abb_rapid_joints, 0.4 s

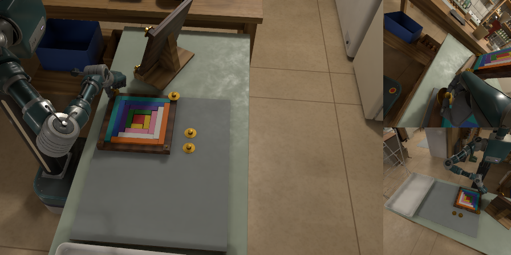R joints 67 41 -105 126 48 -44 14, 320 34 45, 2 -4 -100, 14 99 -4, 5, tips 17 32 106, 18 60 108, 6 45 63, -10 42 56, -22 42 51. Torso joints 733. Base. Camera 750 -902 1144, -7 59 -81, 99 12 -1
MoveAbsJ [67.1,40.6,-104.8,126.4,48.2,-44.2,13.9], vmax, fine, tool0;
g_MoveTo 5.3;
Set_thumb [17.5,32.2,106.3];
Set_index [18.1,59.9,108.0];
Set_middle [6.5,45.1,62.5];
Set_ring [-10.0,42.0,56.2];
Set_little [-21.9,42.1,51.0];
Set_torso [732.9];
Set_base [0.0,0.0,0.0];

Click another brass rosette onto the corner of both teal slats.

MoveAbsJ [66.3,40.3,-105.0,125.6,47.5,-43.7,13.7], vmax, fine, tool0;
g_MoveTo 0.0;
Set_thumb [18.4,35.4,104.4];
Set_index [19.4,52.6,104.3];
Set_middle [6.5,44.7,62.7];
Set_ring [-10.5,41.5,56.9];
Set_little [-21.4,41.7,51.2];
